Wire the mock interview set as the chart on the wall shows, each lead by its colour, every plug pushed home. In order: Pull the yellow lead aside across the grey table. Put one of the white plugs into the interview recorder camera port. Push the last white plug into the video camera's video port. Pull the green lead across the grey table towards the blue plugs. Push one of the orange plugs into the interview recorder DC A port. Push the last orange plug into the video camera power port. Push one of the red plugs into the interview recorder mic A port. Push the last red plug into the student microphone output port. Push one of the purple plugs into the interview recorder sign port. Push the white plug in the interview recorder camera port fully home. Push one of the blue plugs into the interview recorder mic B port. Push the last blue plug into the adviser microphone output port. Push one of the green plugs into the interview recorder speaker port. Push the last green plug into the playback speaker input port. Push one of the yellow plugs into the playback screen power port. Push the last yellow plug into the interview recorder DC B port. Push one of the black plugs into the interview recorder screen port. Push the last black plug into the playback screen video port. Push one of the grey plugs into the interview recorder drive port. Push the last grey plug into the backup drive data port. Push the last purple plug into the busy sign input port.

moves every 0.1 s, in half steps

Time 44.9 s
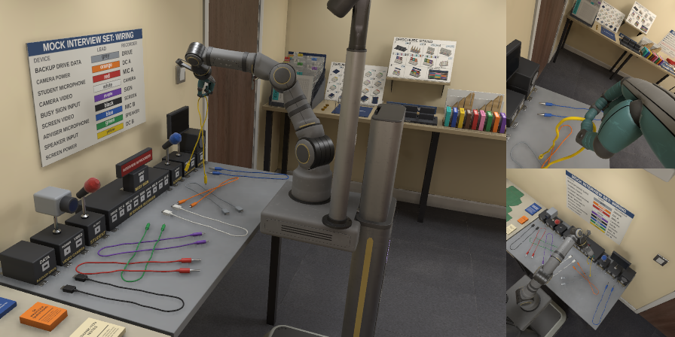C521 R458602698479596516561500579000t515531591i516543592m506537552e530571648

R592448462497512497500
R596458458497512497500
R599468455497512497500
R599476455497512497500
R599484457497510497500
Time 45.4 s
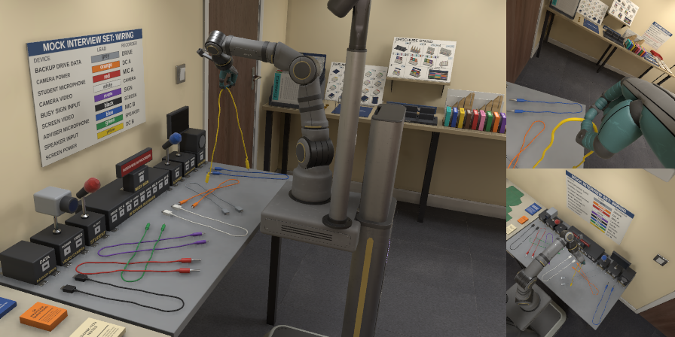C521 R481591688482597517569500573000t515531591i516543592m506537552e545561631

R596490458497508497500
R588494461497508497500e531502387
R577496465497508497500
R563498472
R552500477497506497500
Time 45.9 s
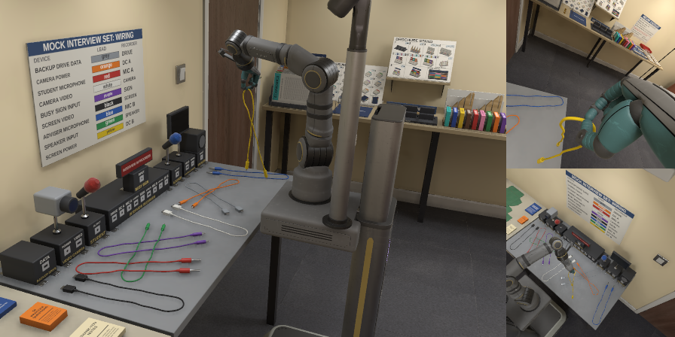C521 R501590679485597516573500568000t515531591i516543592m506537552e553561607

R539500482
R529500489498504499500
R516500494t500506497i501494496
Rt500504498i501496498
Rm500500501
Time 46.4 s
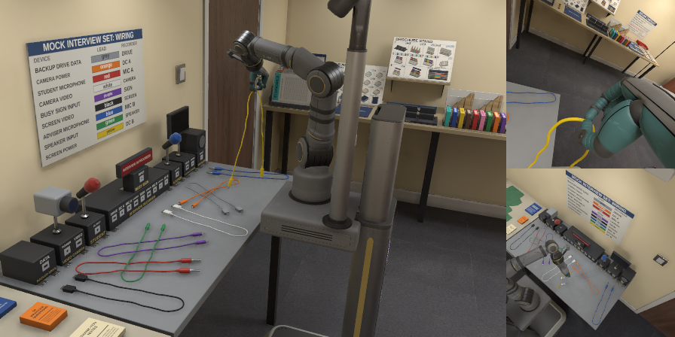C521 R507590676485598516574500567000t515531591i516543592m506537552e556563601

Rm500500502
hold
hold
hold
hold
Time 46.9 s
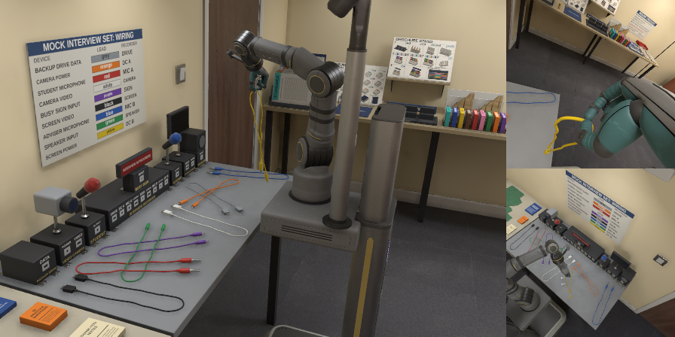C521 R507590676486598516574500567000t515531591i516543592m506537554e556563602

R498500504
hold
hold
R499500502
hold
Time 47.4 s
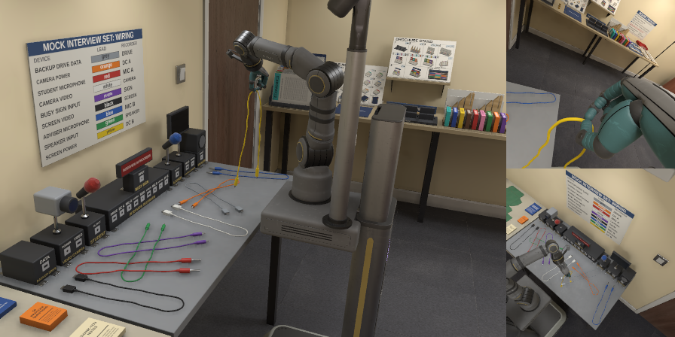C521 R507590676486598516574500567000t515531591i516543592m506537554e556563602

hold
hold
hold
hold
hold
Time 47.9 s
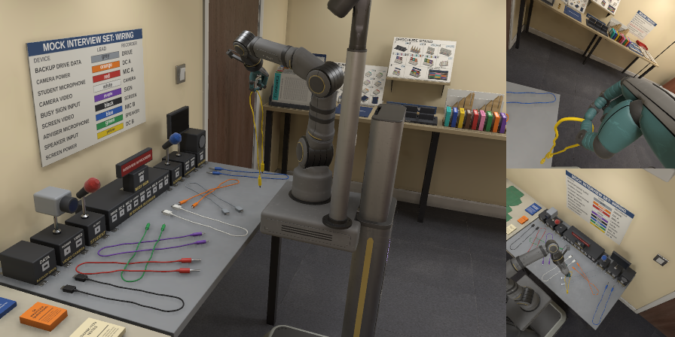C521 R507590676486598516574500567000t515531591i516543592m506537554e556563602

hold
hold
hold
hold
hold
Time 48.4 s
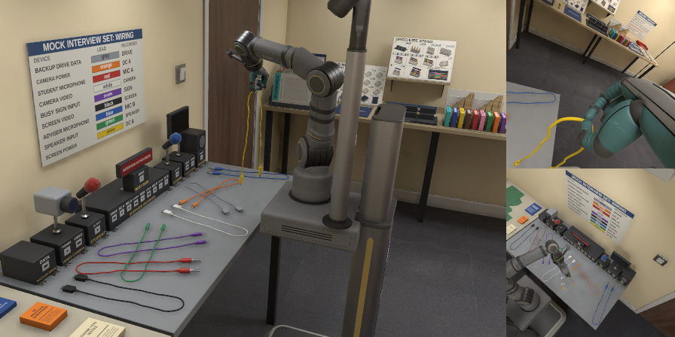C521 R507590676486598516574500567000t515531591i516543592m506537554e556563602

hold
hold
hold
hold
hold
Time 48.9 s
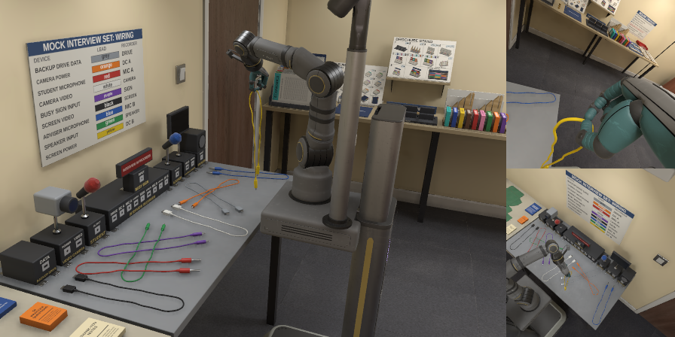C521 R507590676486598516574500567000t515531591i516543592m506537554e556563602

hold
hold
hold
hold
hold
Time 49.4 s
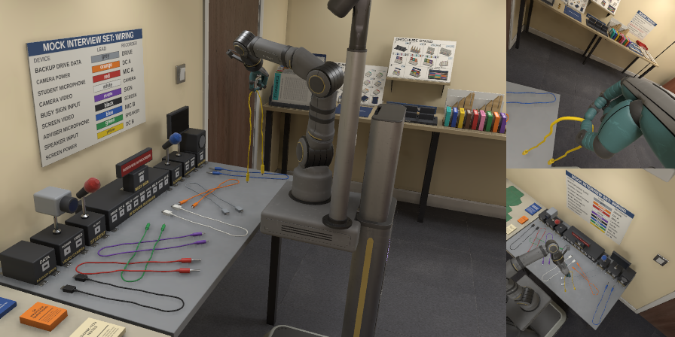C521 R507590676486598516574500567000t515531591i516543592m506537554e556563602

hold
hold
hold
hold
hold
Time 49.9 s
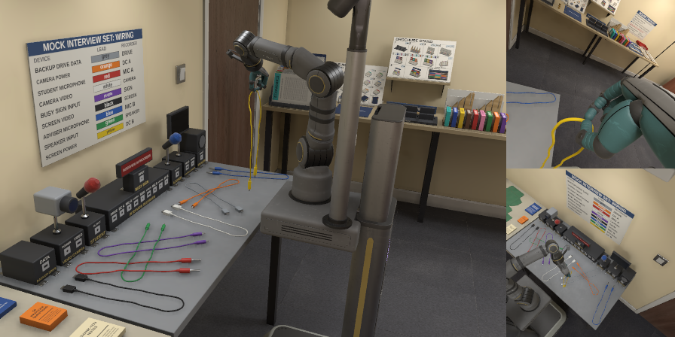C521 R507590676486598516574500567000t515531591i516543592m506537554e556563602

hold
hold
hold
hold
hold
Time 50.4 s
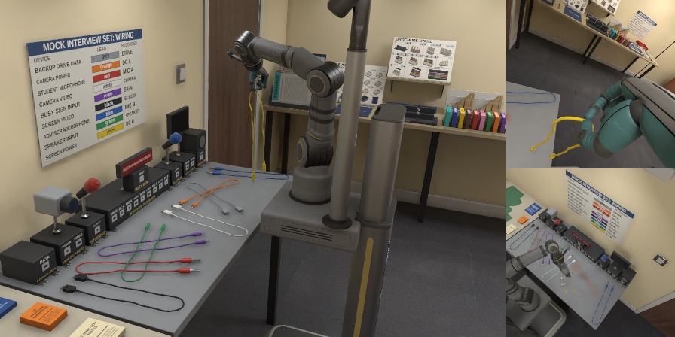C521 R507590676486598516574500567000t515531591i516543592m506537554e556563602

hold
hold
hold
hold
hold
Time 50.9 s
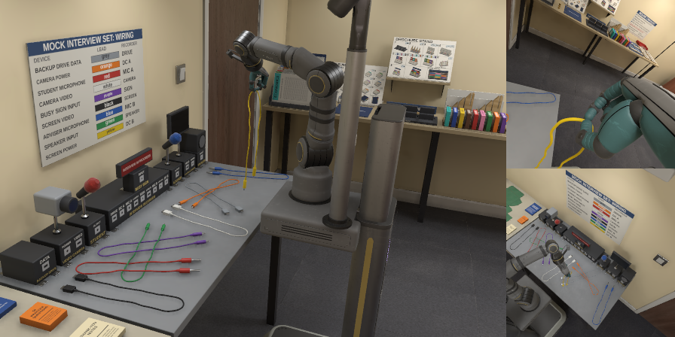C521 R507590676486598516574500567000t515531591i516543592m506537554e556563602

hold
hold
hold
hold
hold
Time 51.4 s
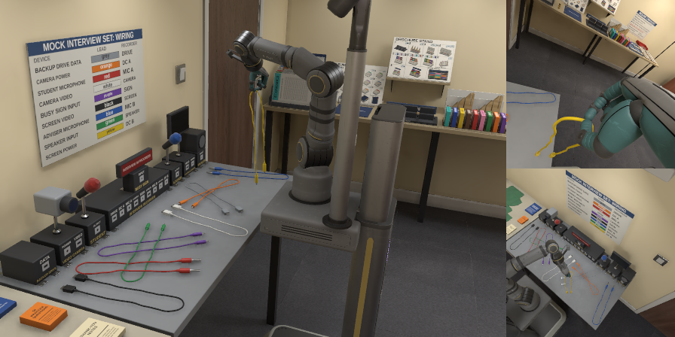C521 R507590676486598516574500567000t515531591i516543592m506537554e556563602

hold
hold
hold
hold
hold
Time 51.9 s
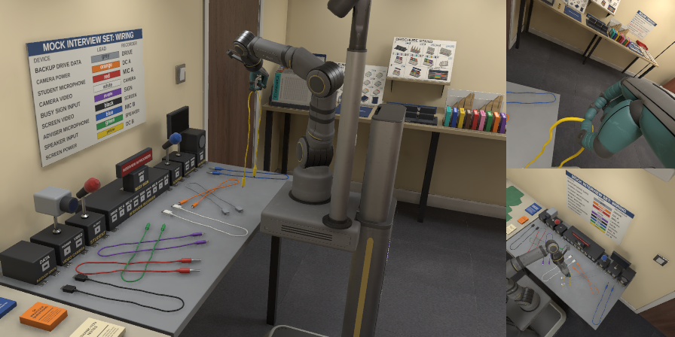C521 R507590676486598516574500567000t515531591i516543592m506537554e556563602

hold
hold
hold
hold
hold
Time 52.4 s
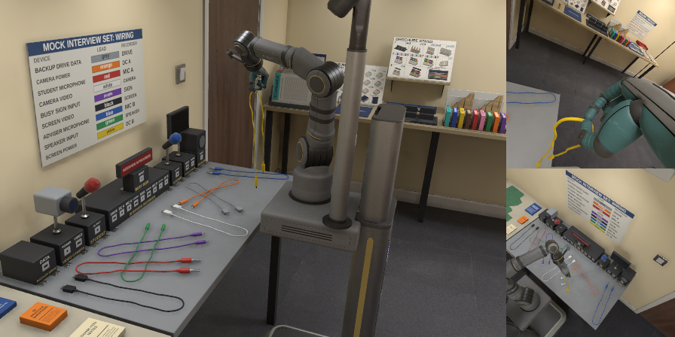C521 R507590676486598516574500567000t515531591i516543592m506537554e556563602

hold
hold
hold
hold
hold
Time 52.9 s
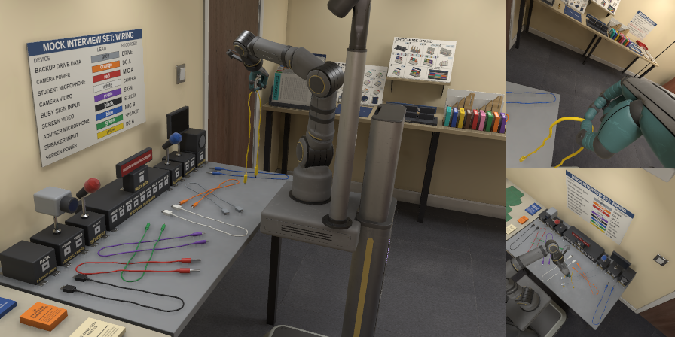C521 R507590676486598516574500567000t515531591i516543592m506537554e556563602

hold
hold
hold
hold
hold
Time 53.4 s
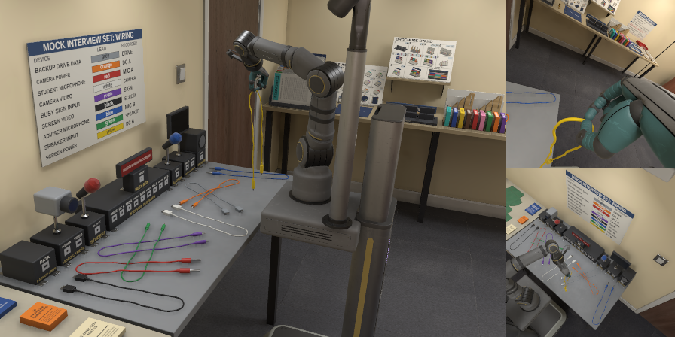C521 R507590676486598516574500567000t515531591i516543592m506537554e556563602

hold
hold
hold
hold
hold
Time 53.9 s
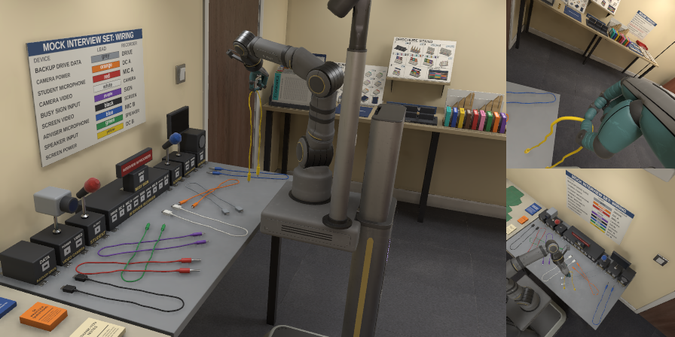C521 R507590676486598516574500567000t515531591i516543592m506537554e556563602

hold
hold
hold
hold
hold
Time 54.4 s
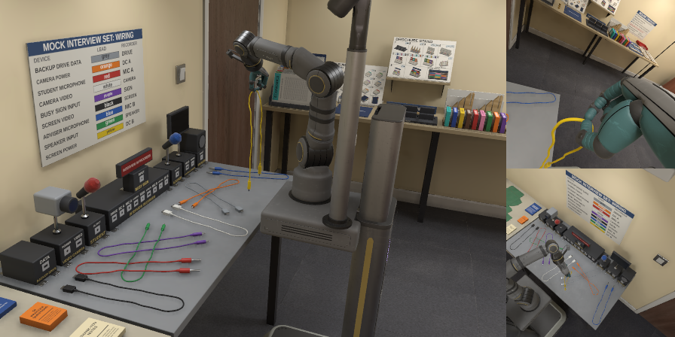C521 R507590676486598516574500567000t515531591i516543592m506537554e556563602

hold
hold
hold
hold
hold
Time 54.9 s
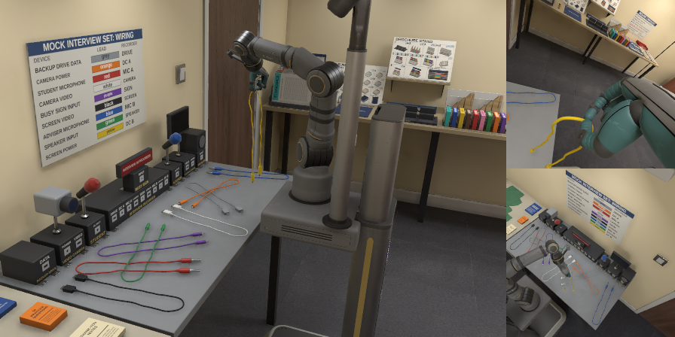C521 R507590676486598516574500567000t515531591i516543592m506537554e556563602

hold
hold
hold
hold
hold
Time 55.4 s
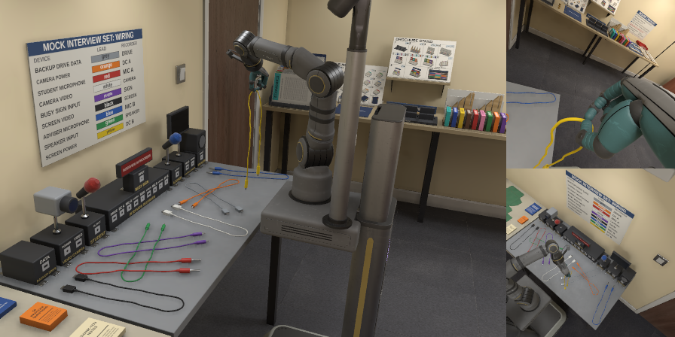C521 R507590676486598516574500567000t515531591i516543592m506537554e556563602

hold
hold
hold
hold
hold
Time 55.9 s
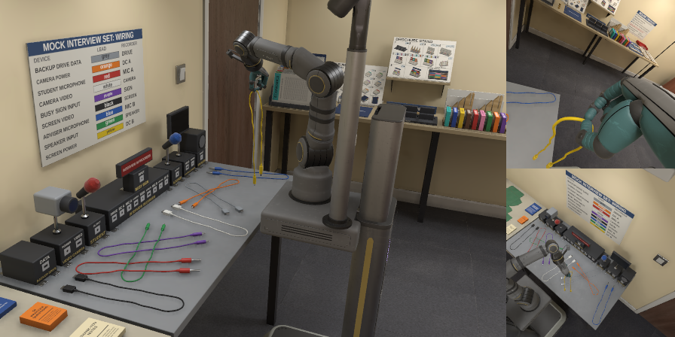C521 R507590676486598516574500567000t515531591i516543592m506537554e556563602

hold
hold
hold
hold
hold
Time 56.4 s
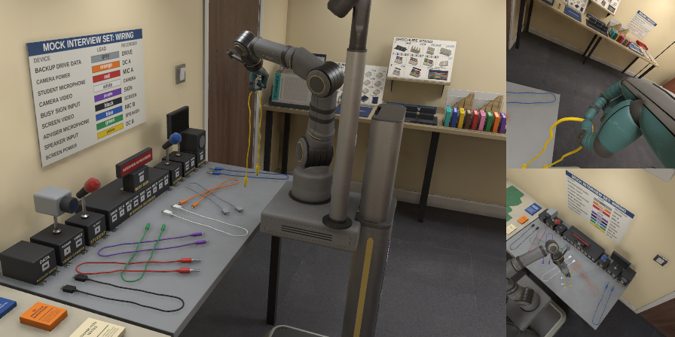C521 R507590676486598516574500567000t515531591i516543592m506537554e556563602

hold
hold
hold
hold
R499522506
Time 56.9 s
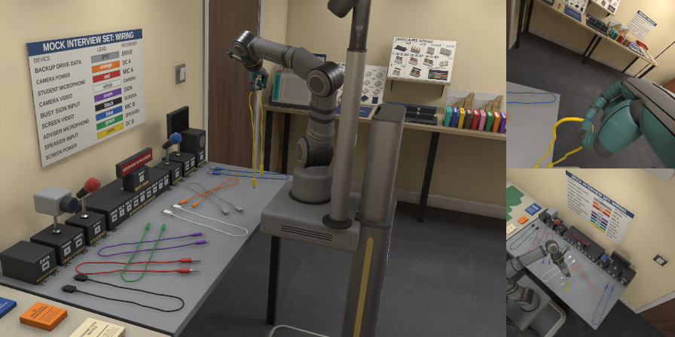C521 R507590676486598516574500567000t515531591i516543592m506537554e556563602

R500544511500498500500
R503570519502496501500e500504489
R504584526502496501500t500505497i500495497e498504490
R506594531502494501500t501506497e497502497
R506598536502494501500t501507496i502494496m500500499e497498507
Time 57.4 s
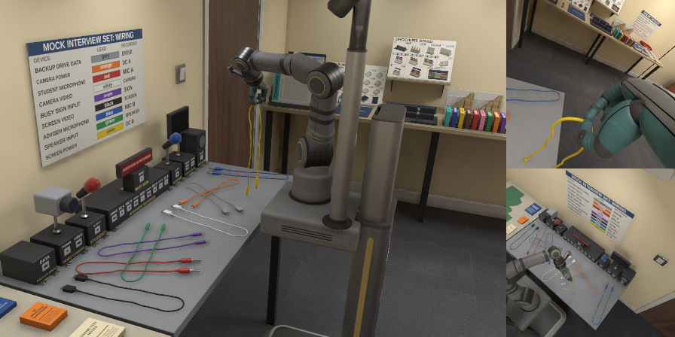C521 R507606680485598516573500569000t515531591i516543592m506537554e556563600

R510598542502492501500t501508496i502493495e494494513
R513598545501492503500i501492495e491492520
R515596549501490503500t500509495m500500499e489492528
R516594551501490503500e488492536
R517590556503488503500i502492495
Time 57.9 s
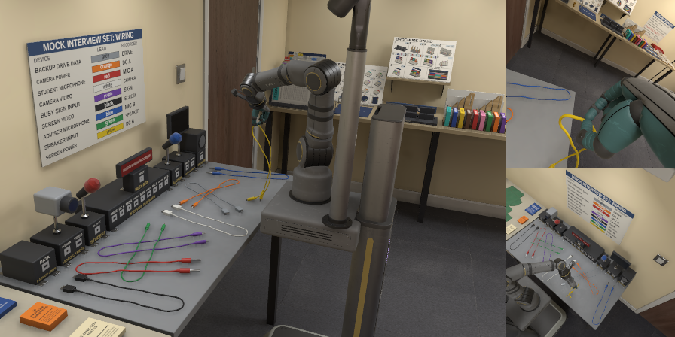C521 R510628690483597516568500573000t515531591i516542592m506537553e554562606

R518588558503486503500
R519588561503486503500
R520586562503486503500
R521584564505486504500
R523582565505484504500
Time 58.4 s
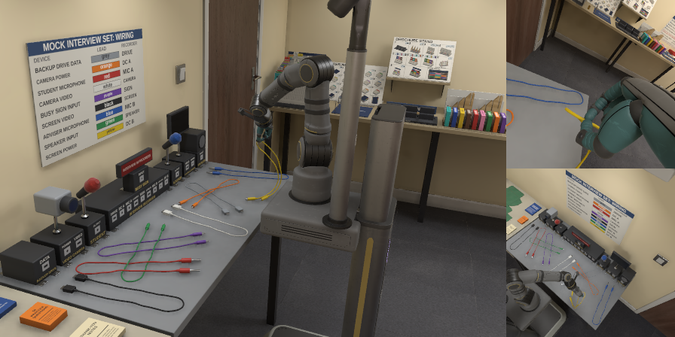C521 R515648703479597516560500580000t515531591i516542592m506537553e551560622

R522582567505484504500
R523582570503484503500
R523580570503484503500
R524576572503484503500
R525574575505486504500e520540601
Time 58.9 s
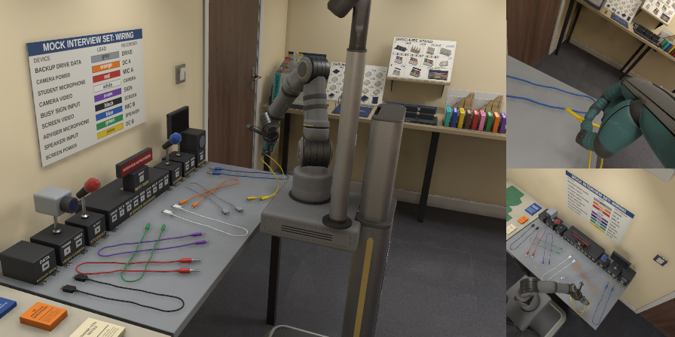C521 R520666718474596514549501587000t515531591i516542592m506537553e552564645

R526572578505486504500
R527570580505488504500
R528568583503488503500
R529564586503490503500
R529562586503492503500
